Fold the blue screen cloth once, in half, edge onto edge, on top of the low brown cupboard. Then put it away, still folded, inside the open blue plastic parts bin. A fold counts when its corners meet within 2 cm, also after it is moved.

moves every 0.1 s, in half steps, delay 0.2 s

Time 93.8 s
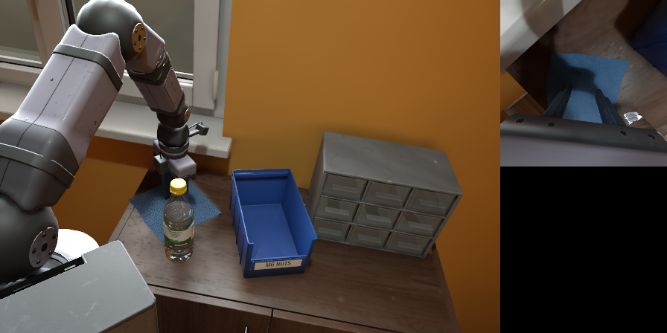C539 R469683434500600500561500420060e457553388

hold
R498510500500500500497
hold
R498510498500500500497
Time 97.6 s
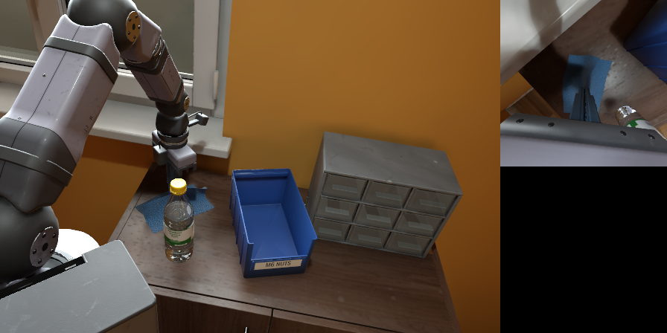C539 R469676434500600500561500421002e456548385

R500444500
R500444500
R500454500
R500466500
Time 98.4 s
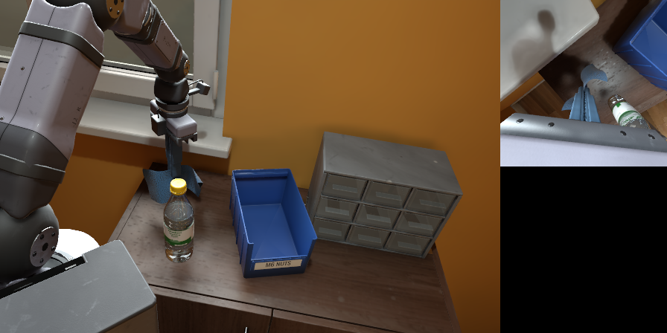C539 R469656434500600500561499421002e454538376

hold
hold
hold
hold
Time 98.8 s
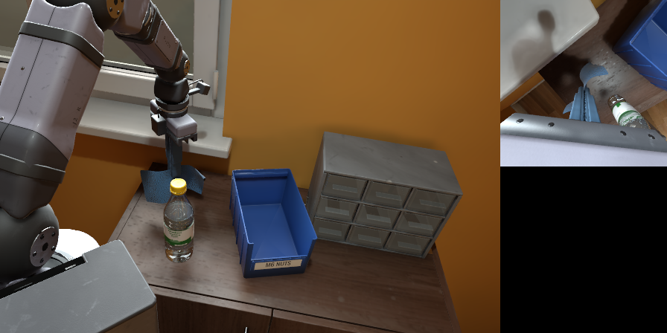C539 R469656434500600500561499421002e454538376

hold
hold
hold
hold
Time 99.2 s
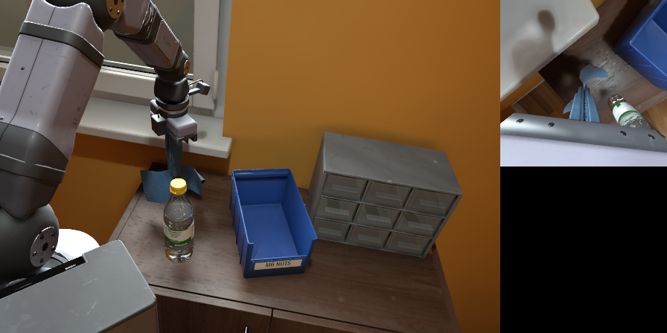C539 R469656434500600500561499421002e454538376

hold
hold
hold
hold
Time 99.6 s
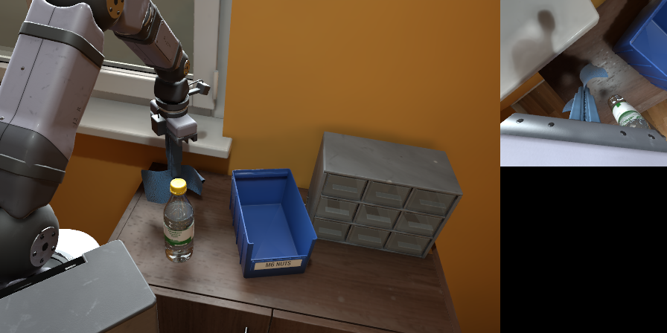C539 R469656434500600500561499421002e454538376

hold
hold
hold
hold
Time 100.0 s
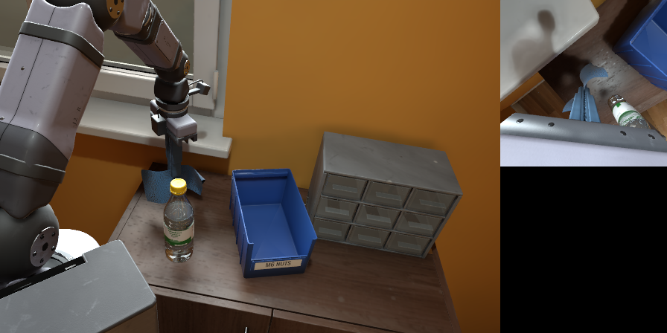C539 R469656434500600500561499421002e454538376

hold
R496500500500498500500
R478500502500488498500
R456498506498474496500
R434496508497460494500
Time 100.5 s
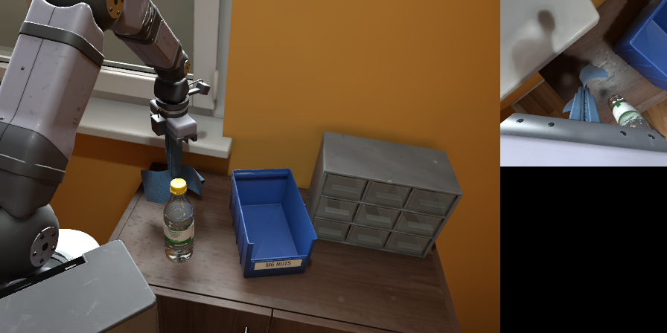C539 R469656434500600499561499421002e454538376

R419496509497452492500
R412496508495450492500
R412498508495450492500
R413502510495454492500
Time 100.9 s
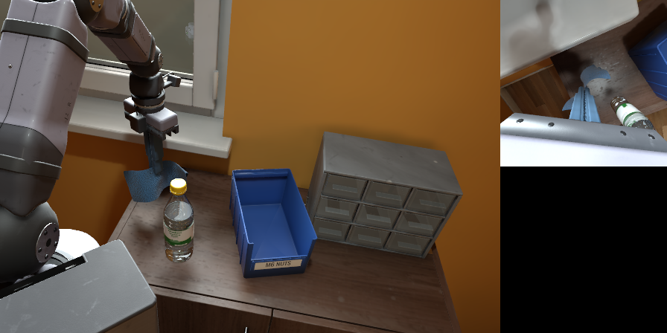C539 R456655435505600499580495440002e446537377

R415508510495460490500
R418518507493468489500
R424528507495474488500
R444540505497482492500
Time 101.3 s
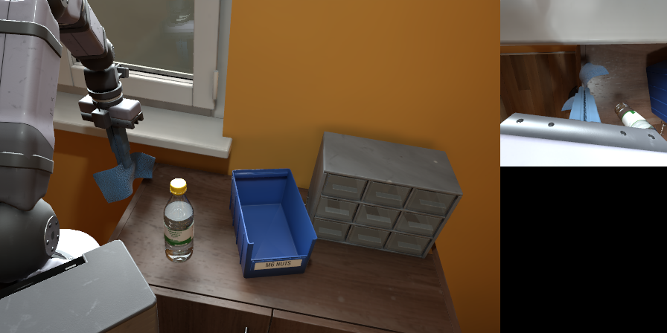C539 R437656437513599498595487472002e435538379

R468552503497490494500
R488560501
R498560500
R502552500
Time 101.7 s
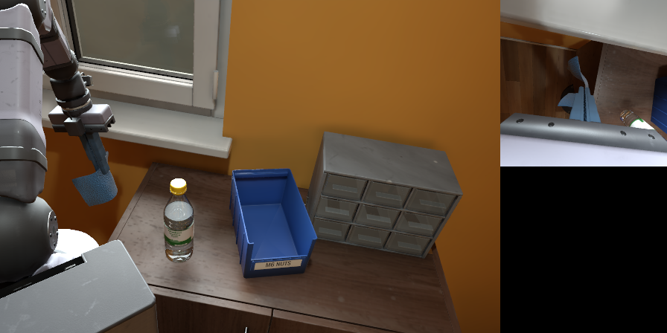C539 R425664437521598497597479486002e426546384

R504540500
R502522500
R500508500
hold
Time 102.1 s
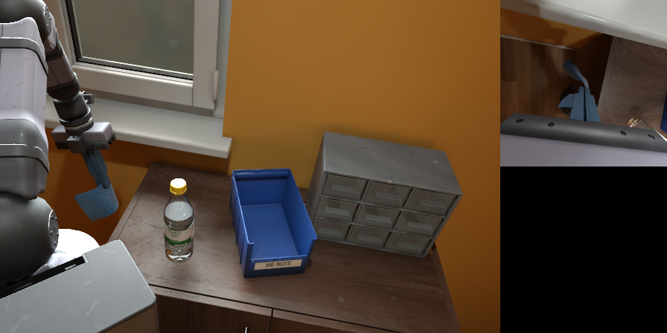C539 R425675437521598497597479486002e424552388

hold
hold
hold
hold
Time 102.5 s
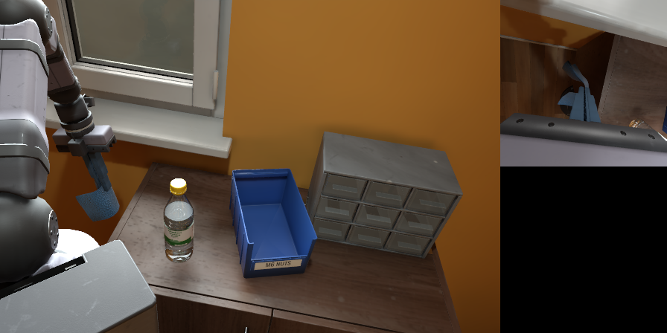C539 R425676437521598497597479486002e424553388

hold
hold
hold
hold
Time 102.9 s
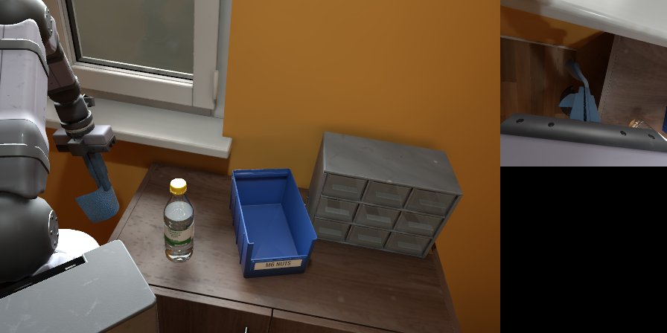C539 R425676437521598497597479486002e424553388

hold
hold
hold
hold
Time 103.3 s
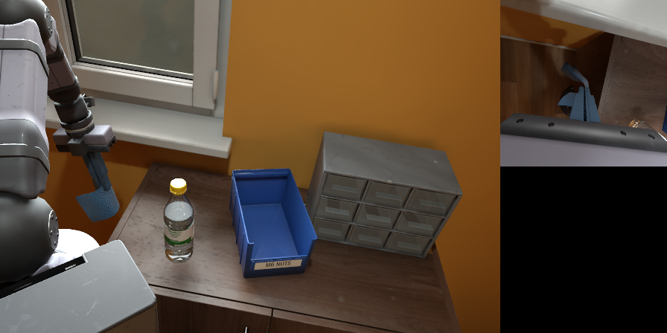C539 R425676437521598497597479486002e424553388

hold
hold
hold
hold
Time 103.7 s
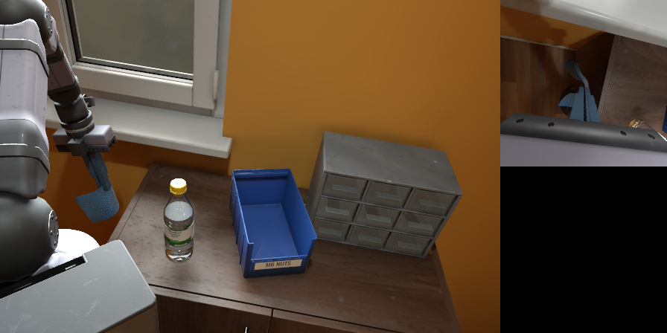C539 R425676437521598497597479486002e424553388

hold
R518500498501498506500
R534502495503498514500
R543504492504500520500
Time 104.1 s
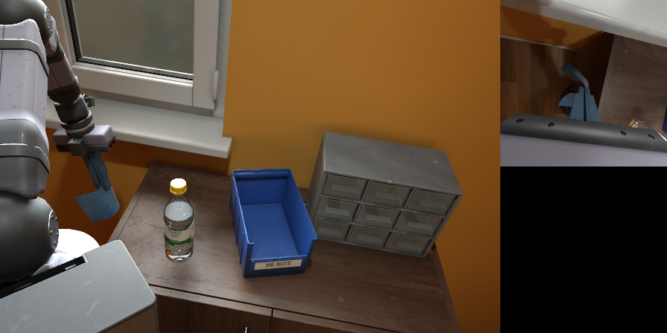C539 R425676437521598497597479486002e424553388

R546504494504500520500
R540504494502500520500
R534504495502500520500
R530504495504500522500
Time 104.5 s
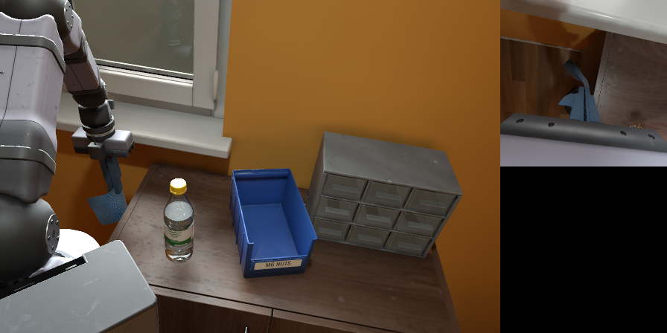C539 R433677436508600499599492486002e434549387

R530504495504500524500
R530502497504500522500
R528502497504498520500
R526502496502498518500
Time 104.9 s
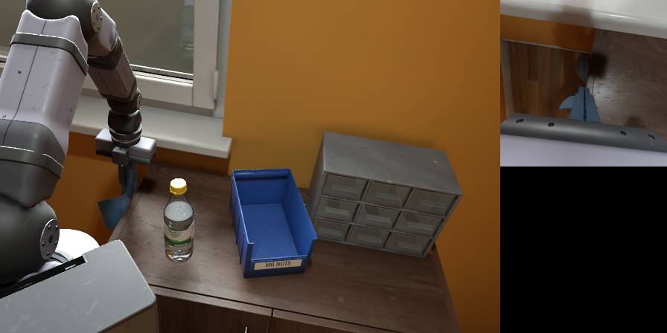C539 R439678435494600501599507486002e444548387

R524502496501500516500
R516502499
hold
R500500498500500500500
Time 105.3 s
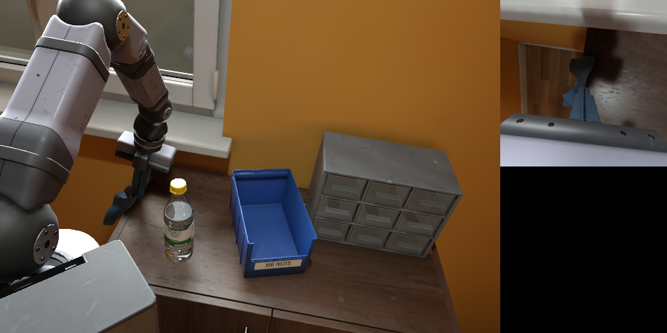C539 R445678435477597503596523486002e453549387

hold
R500500500
hold
hold
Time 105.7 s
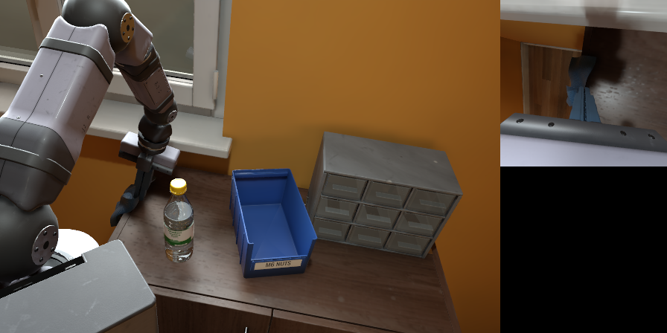C539 R446679434476597503596524487002e454549387

hold
hold
hold
R498492502500500502500
R497482506501500506500
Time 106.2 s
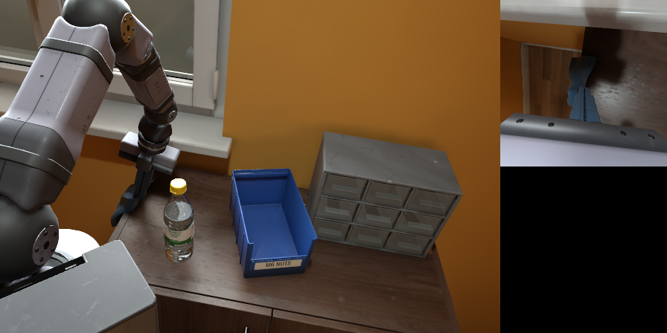C539 R446679435476597503596524486002e454550387

R497478510501500506500
R499480512503500506500
R501482512
R503486512500500504500
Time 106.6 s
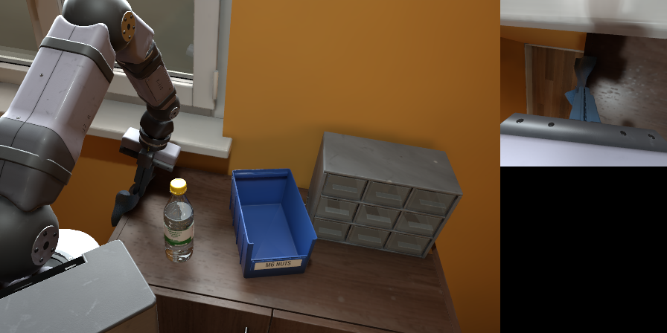C539 R446676436473596503595527486002e454549386

R501492508
hold
R500500500
hold
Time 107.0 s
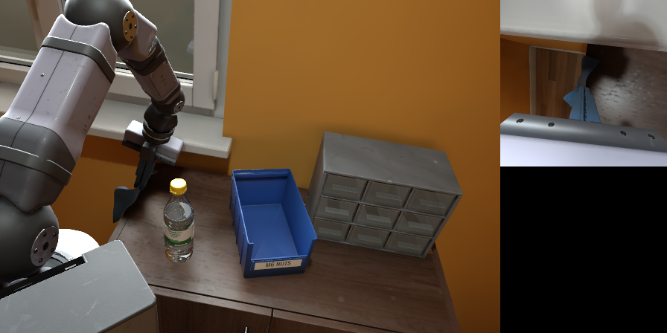C539 R446673438471596504595529487002e455548385

hold
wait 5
R494502503516504503500
R488502505531510507500
R492500503535512507500
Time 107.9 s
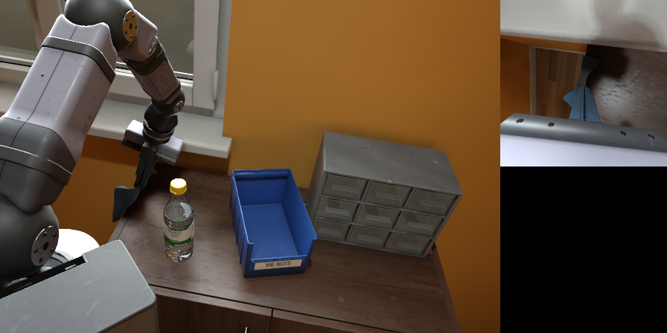C539 R446673438470595505594530487002e455548385

R496498502529510505500
R498500502518506502500
hold
hold
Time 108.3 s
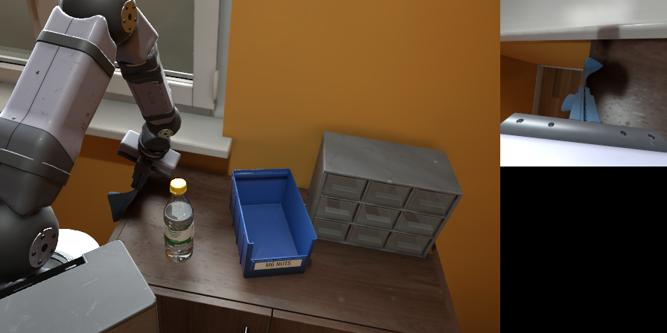C539 R444673439467590529592537487002e457544381

hold
hold
hold
hold
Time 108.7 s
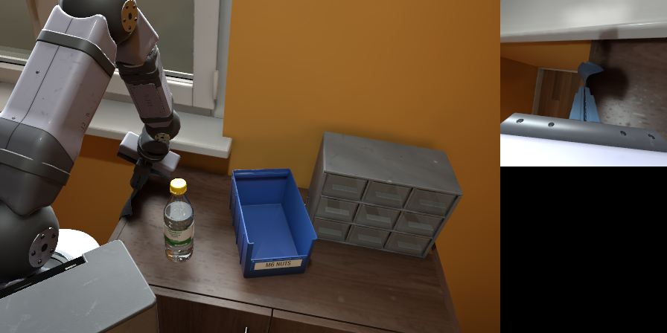C539 R444673439468590531592538487002e457543381

hold
hold
hold
R498502498490496501500
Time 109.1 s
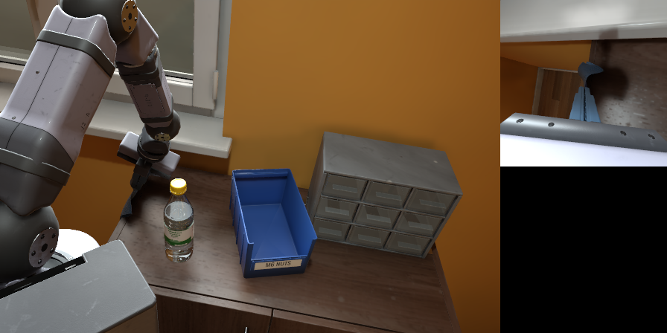C539 R444673439467590530592538487002e457543381

R498506496480492500500
R501510494472490497500
R507512491469490495500
R513512489473492492500
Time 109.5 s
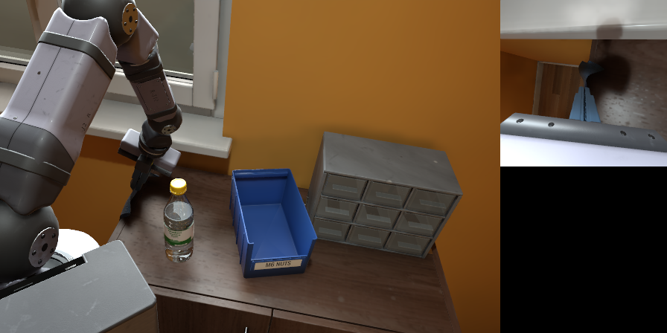C539 R443674438467592520592536488002e456545382

R515510487481494492500
R509504491491498493500
hold
R500500500
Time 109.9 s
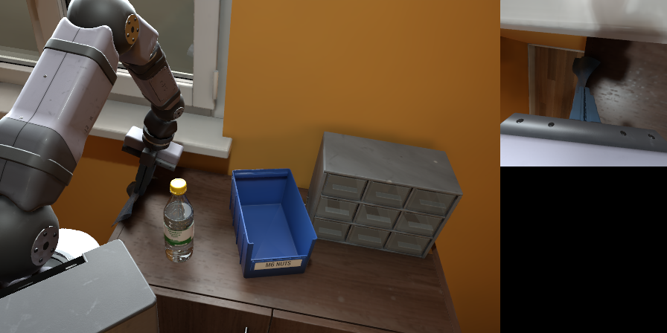C539 R446676436472596502595528487002e455550386

hold
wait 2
R502500500
R514504497500500502500
R526510496502500502500
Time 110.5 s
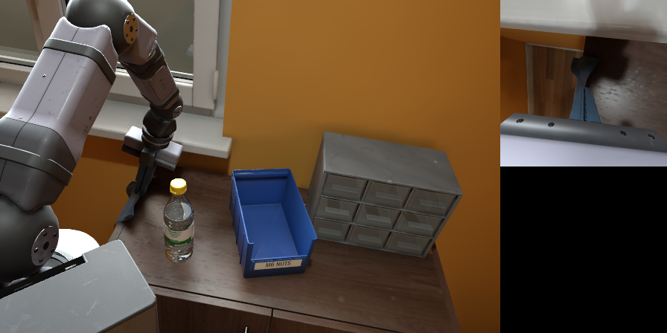C539 R446676436473596502595527487002e455550386

R532512495502500502500
R532510493502500502500
R532508495
R532508495500500502500
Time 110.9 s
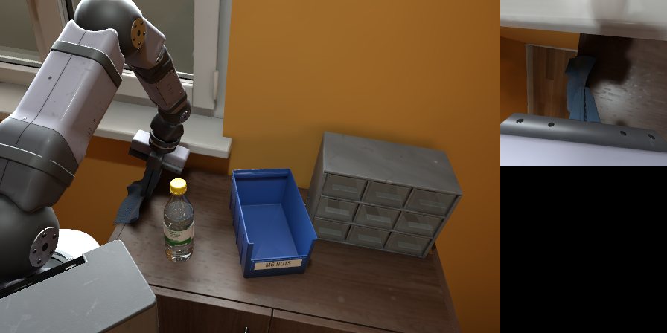C539 R451678435471596503595529487002e458551386

R530508495500500502500
R528510495
R524510498
R520510496500500500500
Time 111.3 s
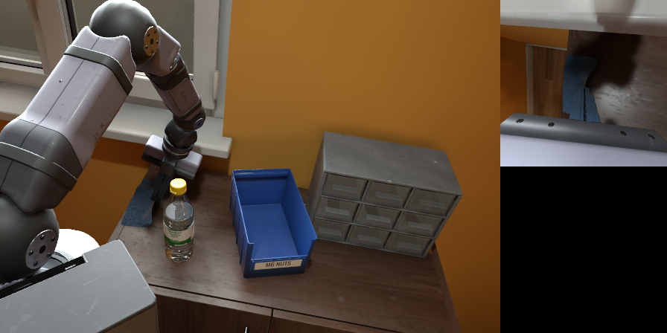C539 R458679434470595504594531487002e463553386

R512508497
hold
hold
hold
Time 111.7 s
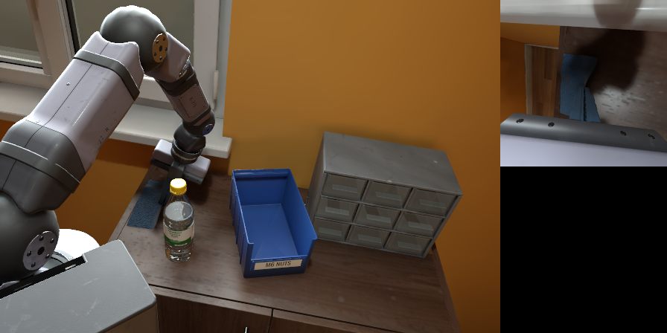C539 R462681434469595504594531487002e466555386

R500500500500500500516
hold
hold
hold
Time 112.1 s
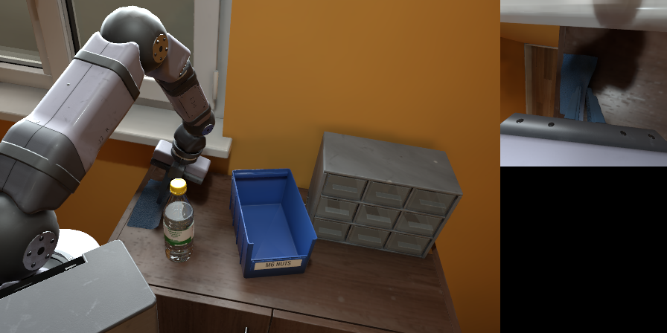C539 R462681434470595504594531487018e466555386

R502492502
R506482503500500496500
R509466505499502488500
R509454507496504478500
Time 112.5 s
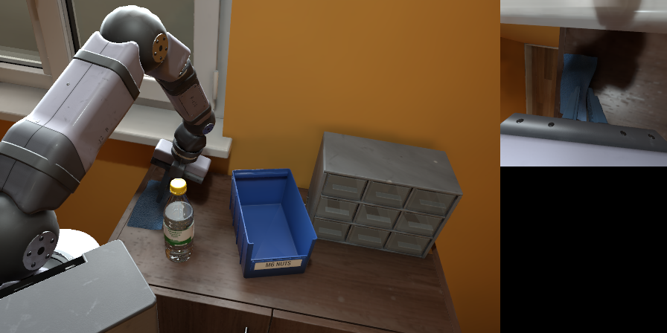C539 R462680434470595504594530487018e466555386

R503452506491520473500
R494460501490546477500
R486468495490564483500
R483474491493574487500
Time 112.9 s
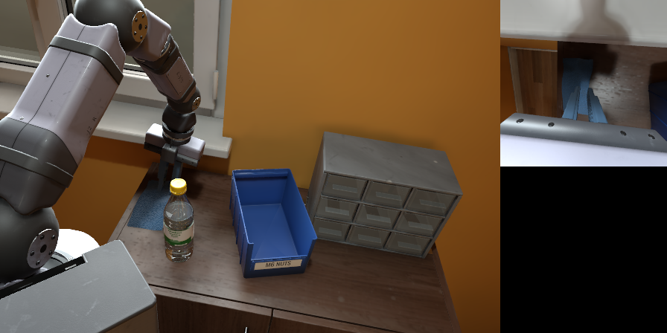C539 R463671435486599502596514475018e459547383

R481480488493578489500
R480486484493578491500
R482492476493578495500
R483500465498578498500
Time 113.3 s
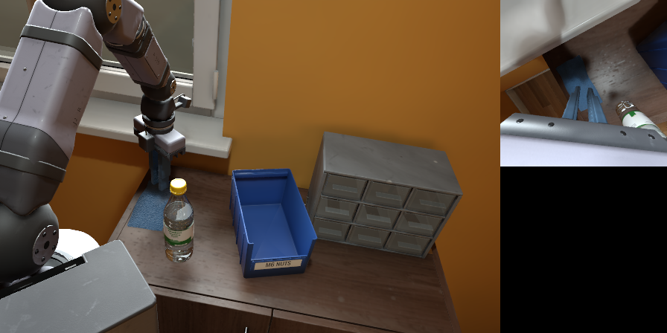C539 R460666433498600501569502428018e452541380

R484508459500578500500
R484510459500576502500
R487508465500566502500
R490504475500550500500
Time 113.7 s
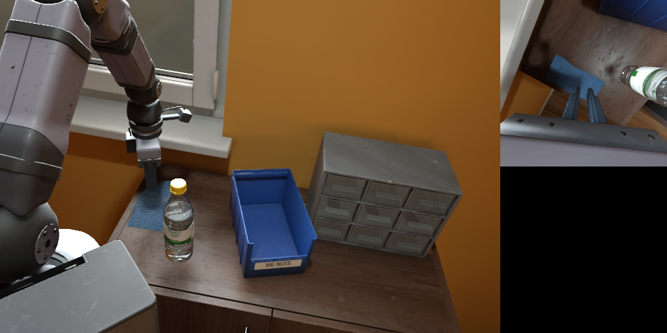C539 R456666425500600500518500402018e449537377

R492502483498530500500
R497502492
R500500500500502500500
hold
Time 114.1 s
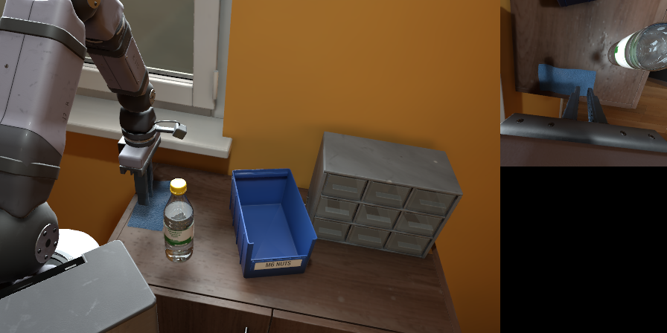C539 R454667420500600500487500401018e448535375

R500500500
R502512502500500500540
R503530508500498500540
R505546512500496500534
R505556512
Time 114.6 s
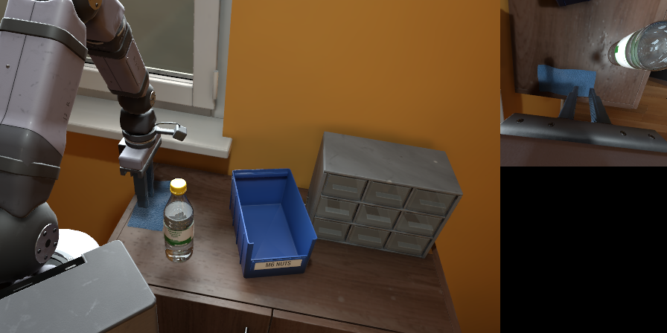C539 R454669421500600500486500401042e448536376

R505552510500498500500
R505538508
R502526504
R500522500
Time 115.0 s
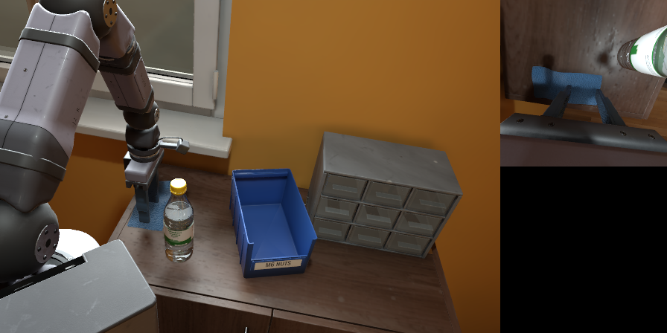C539 R455680423500600499489499401060e449543383

R500516500
hold
hold
hold
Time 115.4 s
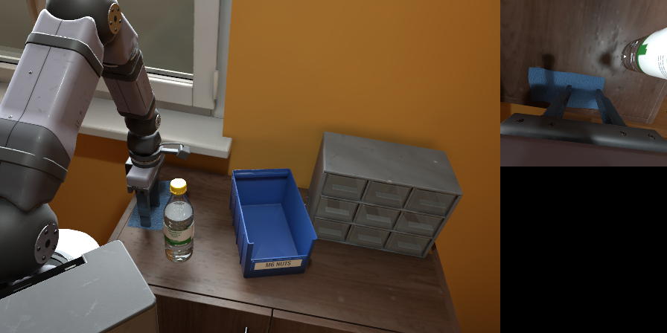C539 R456683423500600499489499401060e450547385

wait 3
R500508500502500500497
hold
R500508502502500500497
hold
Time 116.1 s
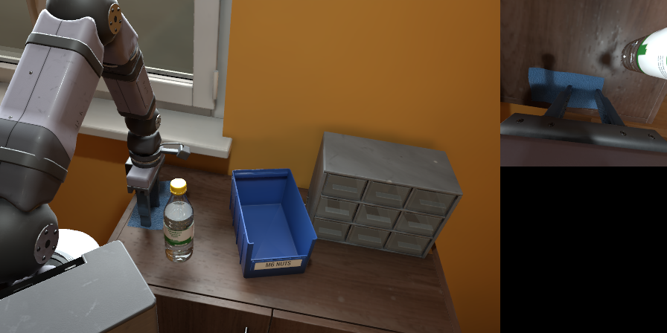C539 R456683423500600499489499401058e450547385

R500508502500500500497
hold
R500508502502500500497
hold
